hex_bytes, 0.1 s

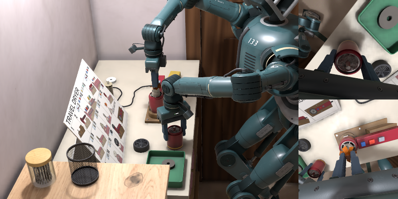R -39 919 1578, -1 100 1, 18 0 98, 13. L 22 1029 1387, -1 100 1, -93 0 -37, 58. Base. Camera 1077, -4 53 85, 100 7 0

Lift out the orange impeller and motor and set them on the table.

800800800800800800F0E7FE802805810800803544800800800
